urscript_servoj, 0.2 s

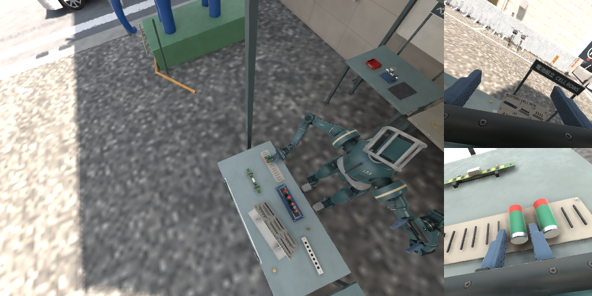R joints 21 71 -68 96 -42 -28 -59, 480 -413 26, 87 0 -50, 0 -100 0, 35. L joints 33 77 47 134 76 -93 -130, 316 400 646, 99 8 -7, 9 -96 28, 110. Torso joints 464. Base. Camera 1011 118 1743, -7 -45 -89, -92 37 -12
servoj([0.3724, 1.2323, -1.1891, 1.6701, -0.7289, -0.4848, -1.0338]) # right
rq_move(174) # right
servoj([0.5786, 1.3447, 0.8234, 2.3342, 1.3322, -1.6277, -2.2652]) # left
rq_move(0) # left
set_torso([0.464])
set_base([0.000, 0.000, 0.0000])

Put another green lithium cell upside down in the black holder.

servoj([0.3991, 1.2270, -1.2241, 1.6592, -0.7405, -0.4898, -1.0146]) # right
servoj([0.5783, 1.3425, 0.8242, 2.3353, 1.3313, -1.6289, -2.2660]) # left
